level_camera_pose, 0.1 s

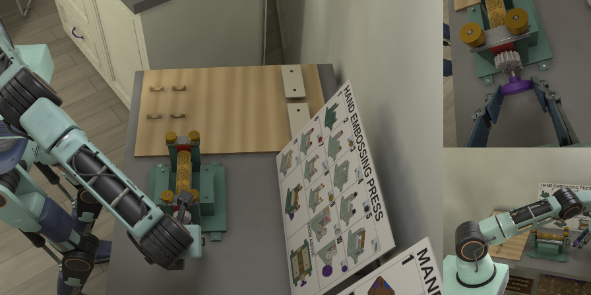R -117 981 580, -1 87 50, 100 0 1, 56. Base. Camera 1046, -3 76 65, 100 3 0
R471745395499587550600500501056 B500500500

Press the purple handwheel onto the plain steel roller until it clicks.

R471745397499587550600500502046
